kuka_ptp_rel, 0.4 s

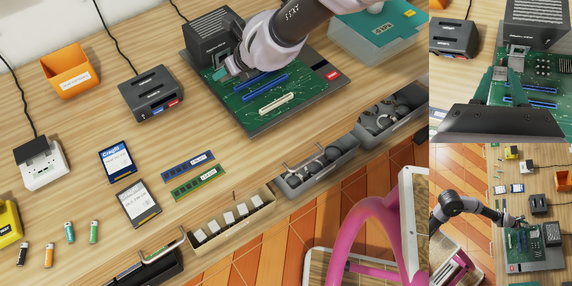R joints -83 52 -24 98 134 10 70, 551 574 86, 37 51 -78, 75 -66 -7, 33. Camera -7 403 675, 50 21 -84, 24 -97 -10

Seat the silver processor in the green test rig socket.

PTP_REL {A1 5.52, A2 3.20, A3 2.53, A4 -4.49, A5 -1.19, A6 -1.76, A7 1.26}
GRIP(29.1)
